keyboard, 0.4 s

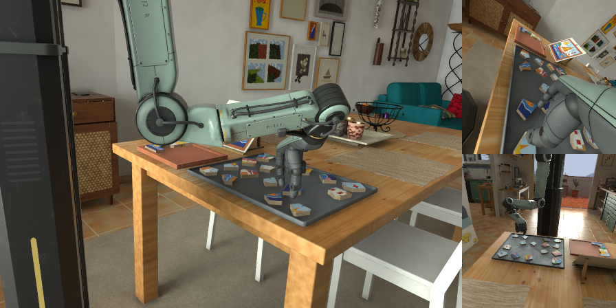R 163 311 825, 1 100 1, -23 -1 97, 35, tips 19 19 149, 20 93 150, 8 52 90, -13 48 79. Base. Camera 371, 1 27 96, 100 -5 0

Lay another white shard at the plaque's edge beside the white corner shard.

> d23 f6 s33 q3 x1
